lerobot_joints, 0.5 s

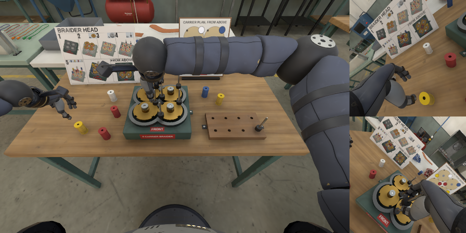R joints 98 10 -89 103 61 -85 82, 499 86 222, 0 0 -100, 98 21 0, 18, tips 15 31 124, 24 64 125, 6 63 125, -10 43 56, -22 42 51. L joints 81 83 -92 108 58 -54 49, 519 440 107, -1 0 -100, -98 -21 1, 45, tips 15 -17 124, 24 -76 126, 6 -76 125, -10 -40 66, -21 -39 60. Torso joints 685. Base. Head 0 52. Camera 126 1 570, 62 0 -78, 0 -100 0
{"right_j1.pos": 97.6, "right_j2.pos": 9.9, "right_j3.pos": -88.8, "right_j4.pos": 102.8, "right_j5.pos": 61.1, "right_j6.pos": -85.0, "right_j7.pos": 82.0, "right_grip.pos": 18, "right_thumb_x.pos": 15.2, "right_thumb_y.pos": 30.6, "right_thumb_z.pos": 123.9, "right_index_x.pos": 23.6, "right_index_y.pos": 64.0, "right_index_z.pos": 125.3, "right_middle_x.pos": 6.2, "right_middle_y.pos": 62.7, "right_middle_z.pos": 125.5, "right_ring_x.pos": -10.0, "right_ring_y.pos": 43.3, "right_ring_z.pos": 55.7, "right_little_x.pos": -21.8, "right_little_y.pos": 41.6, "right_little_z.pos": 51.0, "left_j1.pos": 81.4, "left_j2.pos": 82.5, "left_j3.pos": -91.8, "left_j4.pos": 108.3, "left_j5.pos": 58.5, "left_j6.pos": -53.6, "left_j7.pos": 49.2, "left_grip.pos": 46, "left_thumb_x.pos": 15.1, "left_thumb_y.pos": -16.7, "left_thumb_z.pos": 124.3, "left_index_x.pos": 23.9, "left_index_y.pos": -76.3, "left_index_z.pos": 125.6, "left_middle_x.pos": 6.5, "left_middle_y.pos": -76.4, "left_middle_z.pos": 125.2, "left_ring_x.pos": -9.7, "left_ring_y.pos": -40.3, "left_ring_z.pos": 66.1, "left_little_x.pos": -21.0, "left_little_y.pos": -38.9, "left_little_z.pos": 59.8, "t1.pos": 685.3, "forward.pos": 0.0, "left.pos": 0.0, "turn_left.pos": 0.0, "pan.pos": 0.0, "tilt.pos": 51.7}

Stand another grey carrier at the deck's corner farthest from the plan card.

{"right_j1.pos": 88.9, "right_j2.pos": -7.4, "right_j3.pos": -93.0, "right_j4.pos": 85.6, "right_j5.pos": 52.1, "right_j6.pos": -90.1, "right_j7.pos": 94.7, "right_grip.pos": 3, "right_thumb_x.pos": 17.1, "right_thumb_y.pos": 52.5, "right_thumb_z.pos": 116.4, "right_index_x.pos": 21.9, "right_index_y.pos": 52.8, "right_index_z.pos": 121.9, "right_middle_x.pos": 5.7, "right_middle_y.pos": 50.6, "right_middle_z.pos": 120.4, "right_ring_x.pos": -10.4, "right_ring_y.pos": 42.8, "right_ring_z.pos": 55.7, "right_little_x.pos": -21.2, "right_little_y.pos": 40.8, "right_little_z.pos": 51.7, "left_j1.pos": 81.5, "left_j2.pos": 82.5, "left_j3.pos": -91.8, "left_j4.pos": 108.3, "left_j5.pos": 58.5, "left_j6.pos": -53.6, "left_j7.pos": 49.2, "left_grip.pos": 47, "left_thumb_x.pos": 15.2, "left_thumb_y.pos": -16.1, "left_thumb_z.pos": 124.3, "left_index_x.pos": 23.8, "left_index_y.pos": -76.7, "left_index_z.pos": 125.5, "left_middle_x.pos": 6.5, "left_middle_y.pos": -76.9, "left_middle_z.pos": 125.0, "left_ring_x.pos": -9.8, "left_ring_y.pos": -40.4, "left_ring_z.pos": 65.9, "left_little_x.pos": -21.2, "left_little_y.pos": -39.3, "left_little_z.pos": 59.4, "t1.pos": 685.1, "forward.pos": -0.1, "left.pos": 0.0, "turn_left.pos": 0.0, "pan.pos": 0.0, "tilt.pos": 51.7}
